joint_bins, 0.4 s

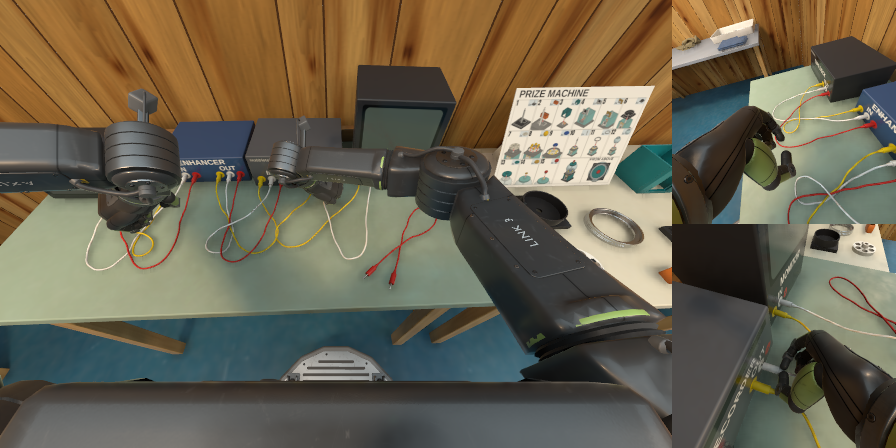R joints 82 -5 -98 65 -124 97 -4, 569 38 841, 48 22 -85, -1 -97 -26, 0, tips 17 37 107, 20 53 109, 6 45 63, -10 43 56, -22 42 51. L joints 127 58 -125 135 -104 110 -2, 382 340 980, 40 8 -91, 19 -98 0, 7, tips 18 -31 107, 18 -63 108, 6 -43 74, -10 -40 66, -22 -39 60. Torso joints 366. Base. Head 0 54. Camera 94 2 1325, 59 0 -81, 0 -100 0

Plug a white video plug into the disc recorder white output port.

128 123 128 115 128 124 121 1 128 129 127 128 127 127 128 128 128 128 128 128 128 128 128 128 128 128 127 128 128 127 18 128 128 128 128 128 128 128 128 128 128 128 128 128 128 128 128 128 128 128 128 128
